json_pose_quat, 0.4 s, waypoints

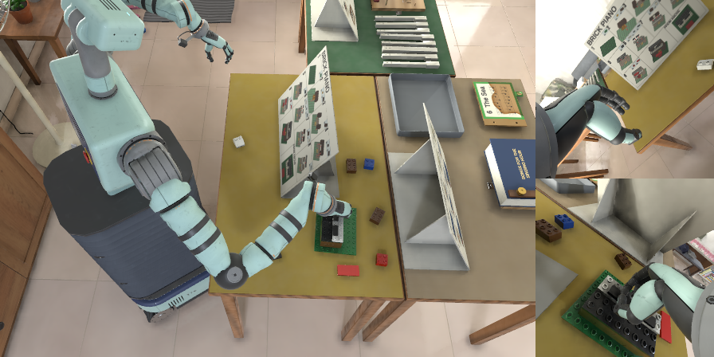R 484 -450 842, 7 19 -98, 79 -62 -6, 0, tips 15 31 90, 16 42 91, 6 37 63. L 446 202 959, 0 0 -100, -82 57 0, 39, tips 12 -13 104, 18 -65 105, 3 -65 105. Base. Camera -3 -830 2014, 27 44 -86, 85 -53 0
{"right": {"position": [0.484, -0.450, 0.842], "rotation": [0.070, -0.896, -0.433, -0.074], "gripper": 0.000, "thumb": [0.015, 0.031, 0.090], "index": [0.016, 0.042, 0.091], "middle": [0.006, 0.037, 0.063]}, "left": {"position": [0.446, 0.202, 0.959], "rotation": [0.001, 0.461, -0.887, 0.002], "gripper": 0.039, "thumb": [0.012, -0.013, 0.104], "index": [0.018, -0.065, 0.105], "middle": [0.003, -0.065, 0.105]}, "base": [0.000, 0.000, 0.000]}

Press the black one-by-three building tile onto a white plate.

{"right": {"position": [0.484, -0.450, 0.833], "rotation": [0.071, -0.896, -0.432, -0.072], "thumb": [0.015, 0.035, 0.091], "index": [0.016, 0.043, 0.092]}, "left": {"position": [0.447, 0.202, 0.959], "rotation": [0.001, 0.461, -0.887, 0.001], "thumb": [0.013, -0.013, 0.104], "middle": [0.003, -0.066, 0.105]}}
